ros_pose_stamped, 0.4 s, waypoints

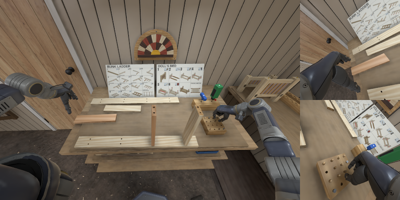R 635 -354 913, -1 0 -100, 69 73 -1, 8, tips 15 30 124, 15 64 125, 6 43 74, -10 40 66, -21 39 59. L 441 500 1095, 0 0 -100, -93 -38 0, 92, tips 15 8 124, 21 -97 127, 4 -102 125, -12 -102 122, -28 -101 104. Base. Head 10 44. Camera 115 15 1517, 71 13 -69, 18 -98 0
right_pose: {position: {x: 0.6349, y: -0.3545, z: 0.9131}, orientation: {x: -0.369, y: -0.929, z: 0.002, w: 0.002}}
right_gripper: {position: 0.0081}
right_thumb: {thumb_x: 0.0153, thumb_y: 0.0304, thumb_z: 0.1242}
right_index: {index_x: 0.0153, index_y: 0.0638, index_z: 0.1253}
right_middle: {middle_x: 0.0064, middle_y: 0.0433, middle_z: 0.0742}
right_ring: {ring_x: -0.0096, ring_y: 0.0401, ring_z: 0.0660}
right_little: {little_x: -0.0213, little_y: 0.0389, little_z: 0.0594}
left_pose: {position: {x: 0.4409, y: 0.5002, z: 1.0948}, orientation: {x: 0.830, y: -0.558, z: 0.000, w: 0.002}}
left_gripper: {position: 0.0919}
left_thumb: {thumb_x: 0.0153, thumb_y: 0.0076, thumb_z: 0.1245}
left_index: {index_x: 0.0209, index_y: -0.0970, index_z: 0.1268}
left_middle: {middle_x: 0.0043, middle_y: -0.1017, middle_z: 0.1250}
left_ring: {ring_x: -0.0124, ring_y: -0.1022, ring_z: 0.1217}
left_little: {little_x: -0.0278, little_y: -0.1012, little_z: 0.1040}
base: {forward: 0.0000, left: 0.0000, turn_left: 0.000}
head: {pan: 0.181, tilt: 0.763}

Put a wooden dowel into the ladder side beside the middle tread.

right_pose: {position: {x: 0.6253, y: -0.3800, z: 0.9134}, orientation: {x: -0.390, y: -0.921, z: 0.000, w: -0.001}}
right_thumb: {thumb_x: 0.0149, thumb_y: 0.0298, thumb_z: 0.1249}
right_index: {index_x: 0.0151, index_y: 0.0635, index_z: 0.1252}
right_middle: {middle_x: 0.0064, middle_y: 0.0434, middle_z: 0.0744}
right_ring: {ring_x: -0.0097, ring_y: 0.0401, ring_z: 0.0661}
right_little: {little_x: -0.0210, little_y: 0.0394, little_z: 0.0599}
left_pose: {position: {x: 0.4407, y: 0.5003, z: 1.0949}, orientation: {x: 0.830, y: -0.558, z: 0.000, w: 0.002}}
left_gripper: {position: 0.0923}
left_thumb: {thumb_x: 0.0156, thumb_y: 0.0078, thumb_z: 0.1243}
left_index: {index_x: 0.0212, index_y: -0.1014, index_z: 0.1252}
left_middle: {middle_x: 0.0045, middle_y: -0.1018, middle_z: 0.1250}
left_ring: {ring_x: -0.0124, ring_y: -0.1021, ring_z: 0.1210}
left_little: {little_x: -0.0280, little_y: -0.1007, little_z: 0.1045}
base: {forward: -0.0058, left: -0.0012, turn_left: 0.037}
